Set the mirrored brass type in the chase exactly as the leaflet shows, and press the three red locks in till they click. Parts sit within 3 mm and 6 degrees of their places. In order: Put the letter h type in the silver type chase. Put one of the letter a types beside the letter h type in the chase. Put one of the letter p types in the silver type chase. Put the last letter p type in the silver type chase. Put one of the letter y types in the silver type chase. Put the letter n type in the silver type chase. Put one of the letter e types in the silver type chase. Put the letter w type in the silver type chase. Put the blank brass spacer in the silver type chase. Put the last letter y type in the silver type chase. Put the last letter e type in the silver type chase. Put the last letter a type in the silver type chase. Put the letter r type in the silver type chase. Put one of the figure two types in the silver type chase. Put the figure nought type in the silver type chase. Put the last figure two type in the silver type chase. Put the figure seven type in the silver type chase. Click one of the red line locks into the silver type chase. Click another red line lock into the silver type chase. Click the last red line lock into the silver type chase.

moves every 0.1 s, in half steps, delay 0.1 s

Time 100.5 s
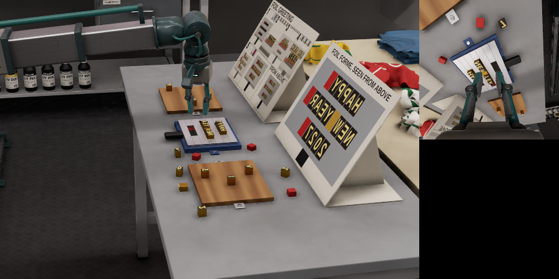C525 R499677679505599515404500527027e471623668

R473500337524588485503
R473500337521588480500
R474500335519588477500
R473504339516586475500
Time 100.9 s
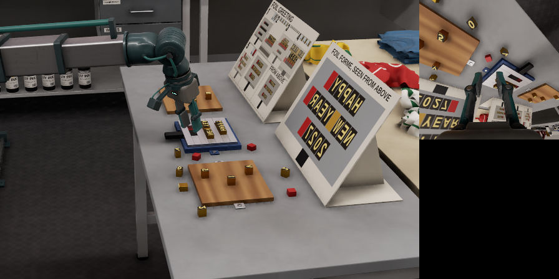C525 R495677655520595523425500566029e456626641

R475512346513582476500
R479536367509570477500
R484560394504556482500
R490574432501536488500
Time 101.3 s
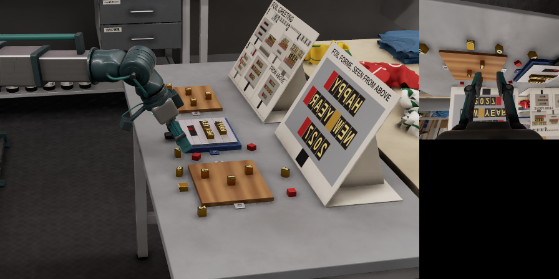C525 R490679626545588515470499595030e440630623

R493574464499520494500
R497556483
R499538494
R500520498
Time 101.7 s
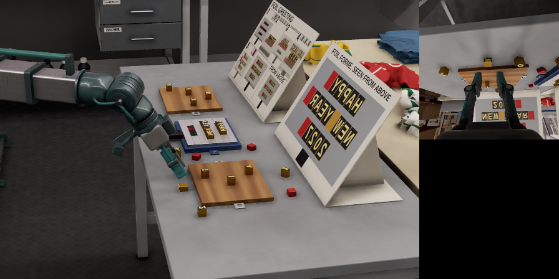C525 R489690617552585508486499599030e435642619

R500512500
hold
hold
hold
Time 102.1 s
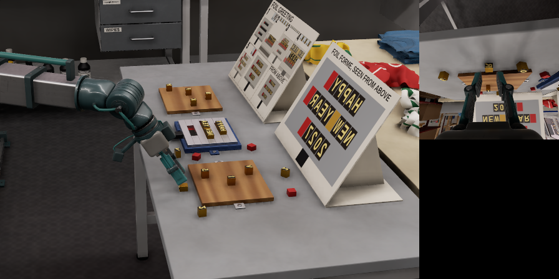C525 R489693617552585507486500599030e435644619

R500510502500502500500
R500520502500504500500
R500528500500506500500
R500526500
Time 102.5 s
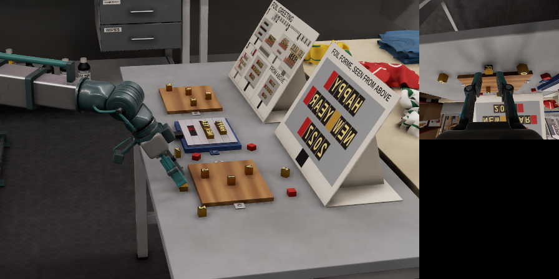C525 R489695617552585507487500599030e435645620

R498520500500504500500
R498512500500502500477
R500506500
hold
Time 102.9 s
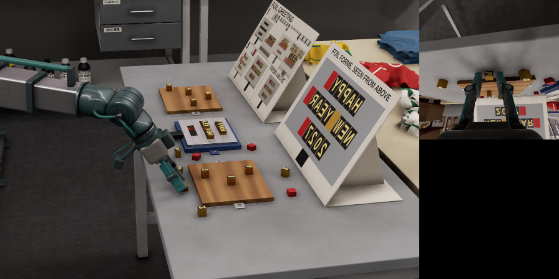C525 R489698617552585506489500599027e435648620

hold
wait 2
R500500500
R500488500
R500472500499498504500
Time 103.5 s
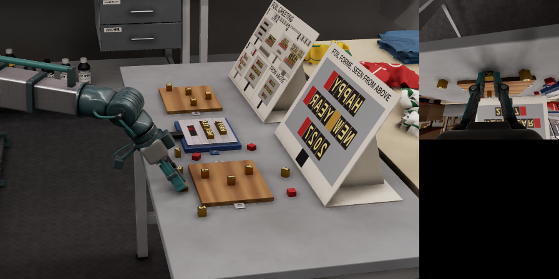C525 R489698617552585505490500599017e435648620

R500448502499490514500
R500430502496480530500
R500436502490466549500
R500450502482454566500
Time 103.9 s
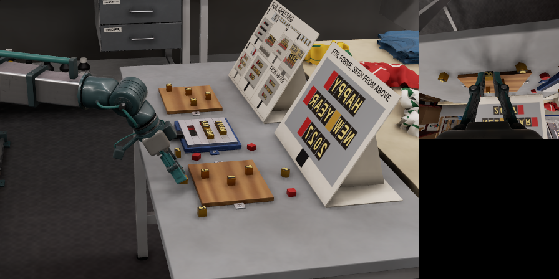C525 R489691617546589507485500599017e438641620

R500472502476446575500
R500486502469444577500
R498494502461444576500
R498496502456444574500
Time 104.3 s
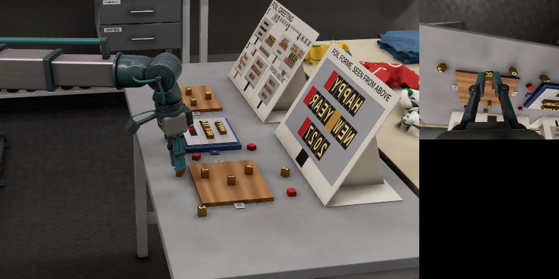C525 R488685618508600503458501591017e460630621

R500498500448444571500
R502498500443444566500
R504502499438444560500
R504506499435444556500
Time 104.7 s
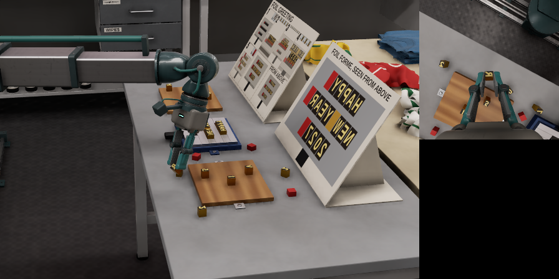C525 R488685617472592473431501573017e479634636

R504526499435446548500
R506546501436450540500
R504562501451462527500
R504564501468476516500
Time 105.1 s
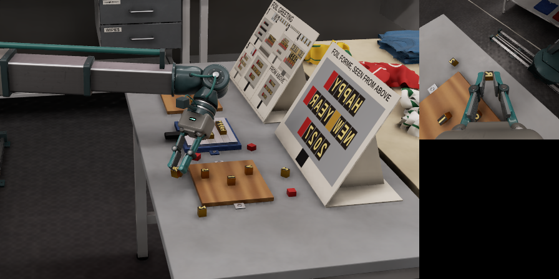C525 R489688617464565433412500548017e485650655

R502552500484488507500
R500536500
R500520500
hold
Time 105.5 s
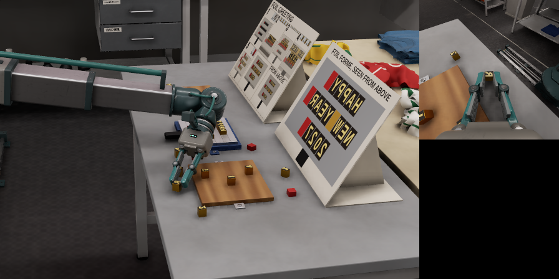C525 R489697617467552421408500538017e483664661

R500504500
R500502500502500500513
hold
hold
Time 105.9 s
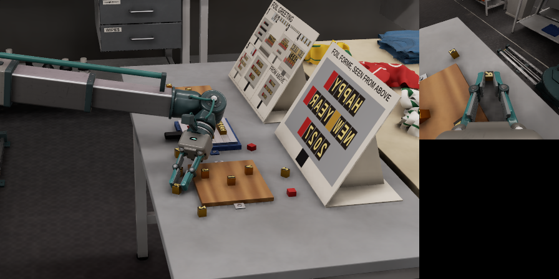C525 R489698617468552421408500538017e483665661

hold
hold
hold
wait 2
R500488500
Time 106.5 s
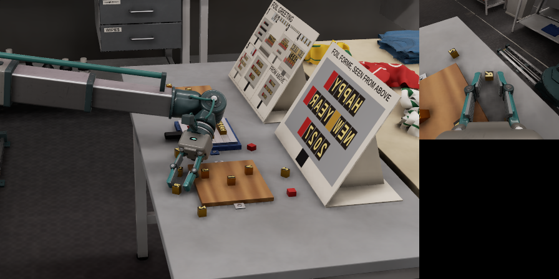C525 R489698617467553421408500538030e483665661

R500476500502500498500
R498452498511500494500
R497438495527500489500
R496440489547500479500
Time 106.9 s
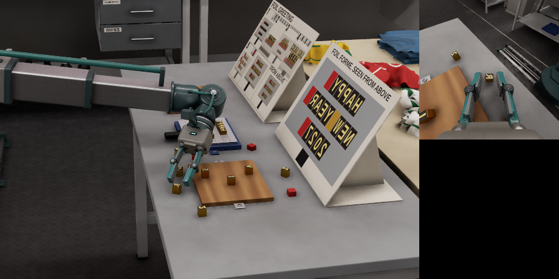C525 R489694617468556423407500538030e483662660

R493454486567502473500
R493474484578502468500
R493490484585502465497
R495504485586502463500
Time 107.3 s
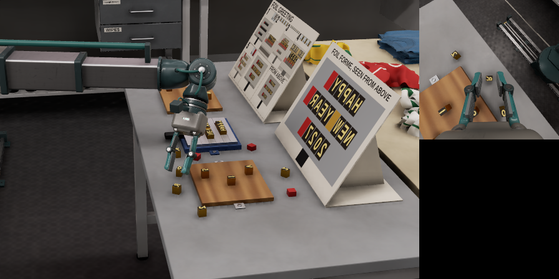C525 R488687615478584449408500539030e477642647

R495512487583502464497
R496520489568500469500
R497524493550500478500
R499524496530500486500
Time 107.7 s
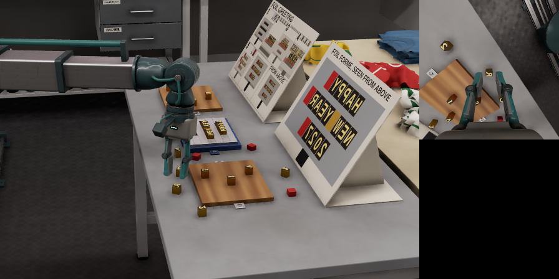C525 R487689613496599491408500539027e466633624

R498520498
hold
R500508500
hold
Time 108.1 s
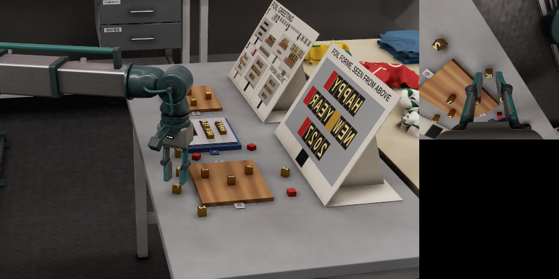C525 R487692612500600500408500539027e463636618

hold
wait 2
R500508498
R500516498
R500524498
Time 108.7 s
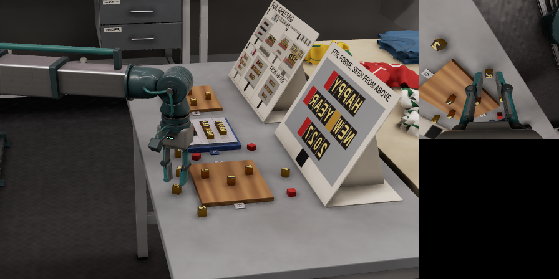C525 R487692612500600500408500539027e463636618

R500524500
R500518500
R500510500500500500480
hold
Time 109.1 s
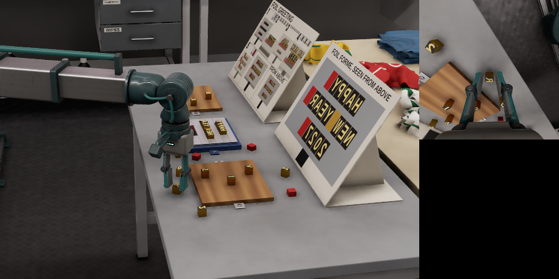C525 R487696612500600500408500539027e463639618

hold
hold
hold
hold
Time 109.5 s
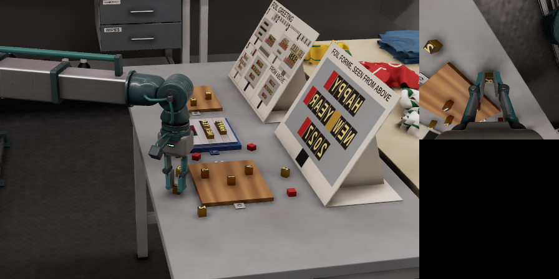C525 R487697612500600500408500539018e463640618

R500498500
R500486500
R500470502500502500500
R500438508500506500500
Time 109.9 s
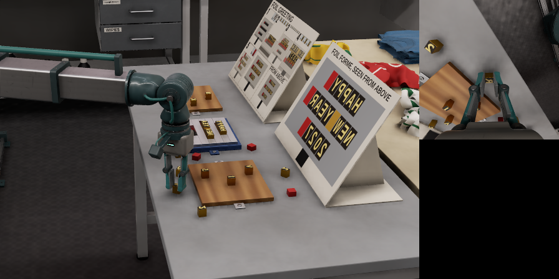C525 R487696612500600500408500539017e463640618

R502414519500514500500
R505406542500530500500
R511414566500548500500
R515442593500570500500
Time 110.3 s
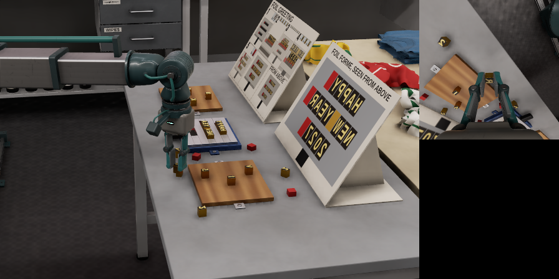C525 R488682616500600500413500549017e463629620

R519470614500586500500
R520490627502596500500
R521498633502602500500
R520498635502604500500
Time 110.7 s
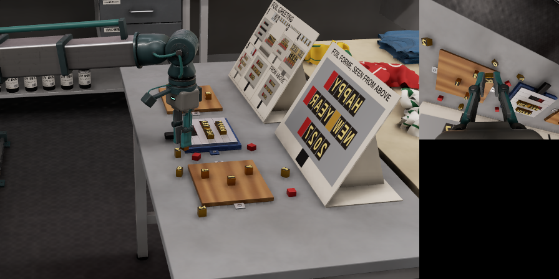C525 R491677635500600500445500584017e466623635

R520500635500604500500
R520500635500602500500
R520500635500602500500
R520500635502604500500
